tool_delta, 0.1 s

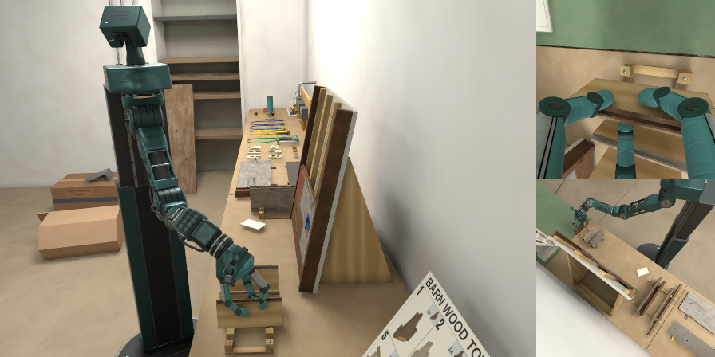R -52 614 806, 35 93 -10, -81 36 46, 28, tips 0 -24 152, 22 13 153, -15 9 157. Base. Camera 1589, -1 34 94, 100 2 0

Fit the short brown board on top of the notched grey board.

R468489468503495483485t500505498i494497498m519489491 B500500500
